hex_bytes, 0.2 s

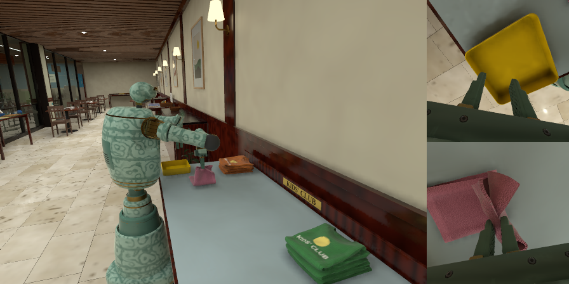R -86 535 1555, 5 98 -17, 29 -18 -94, 12. L -277 478 1888, -1 100 0, -46 0 -89, 39. Base. Camera 659, -1 23 97, 100 3 0

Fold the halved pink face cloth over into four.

7FB8498078047FE817F1384C8107FE8017FD817A4F7FE81C828
